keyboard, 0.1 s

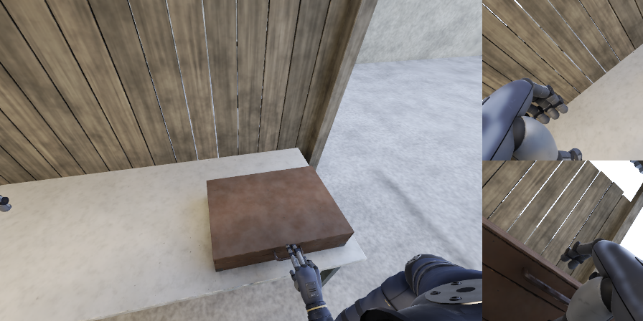R 176 737 272, -15 57 81, -11 -82 56, 85, tips 15 -1 125, 23 101 124, 6 98 125, -10 41 65, -22 40 58. L -425 311 172, -8 97 25, 12 26 -96, 50, tips 15 -15 124, 21 -79 125, 4 -79 125, -13 -79 122, -27 -81 109. Base. Head -17 43. Camera 844, 0 68 73, 100 0 0

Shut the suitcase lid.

R> d2 r7 s6 x4
